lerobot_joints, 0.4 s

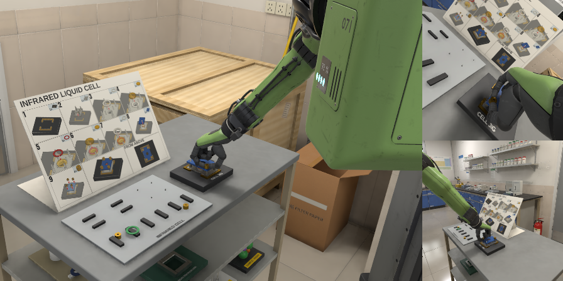R joints -47 62 63 7 85, 181 -647 46, 0 0 -100, 87 -50 0, 2, tips 16 34 107, 21 58 108, 7 44 69, -10 42 62. Torso joints 903. Base. Camera 320 457 658, -12 -90 -42, -99 10 7
{"j1.pos": -47.1, "j2.pos": 62.1, "j3.pos": 63.0, "j4.pos": 6.8, "j5.pos": 85.3, "grip.pos": 2, "thumb_x.pos": 15.7, "thumb_y.pos": 34.3, "thumb_z.pos": 106.5, "index_x.pos": 20.6, "index_y.pos": 58.4, "index_z.pos": 108.4, "middle_x.pos": 6.6, "middle_y.pos": 44.4, "middle_z.pos": 69.4, "ring_x.pos": -9.8, "ring_y.pos": 41.8, "ring_z.pos": 61.8, "t1.pos": 902.5, "forward.pos": 0.0, "left.pos": 0.0, "turn_left.pos": 0.0}

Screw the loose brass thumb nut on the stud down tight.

{"j1.pos": -47.2, "j2.pos": 62.2, "j3.pos": 63.1, "j4.pos": 6.7, "j5.pos": 85.3, "grip.pos": 5, "thumb_x.pos": 20.0, "thumb_y.pos": 32.0, "thumb_z.pos": 106.3, "index_x.pos": 18.1, "index_y.pos": 62.4, "index_z.pos": 108.2, "middle_x.pos": 6.6, "middle_y.pos": 44.4, "middle_z.pos": 68.6, "ring_x.pos": -9.8, "ring_y.pos": 41.7, "ring_z.pos": 61.9, "t1.pos": 902.5, "forward.pos": 0.0, "left.pos": 0.0, "turn_left.pos": 0.0}
